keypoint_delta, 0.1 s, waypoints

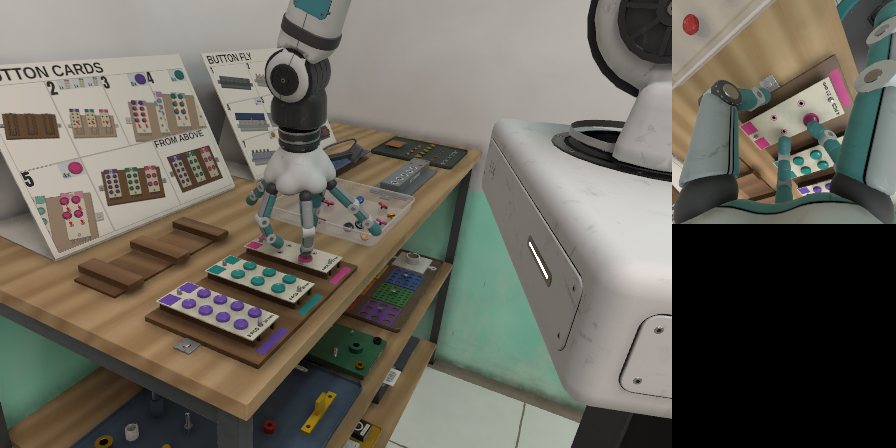R -28 340 713, 6 99 13, -38 14 -91, 63, tips 0 -39 146, 112 -37 130, 23 32 147, -23 32 146, -113 -37 129. Base. Camera 393, 3 41 91, 100 -8 0

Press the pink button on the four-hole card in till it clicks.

R501506499502499505497501497t500500500i500500500m500500500r500500500l500501500 B500500500
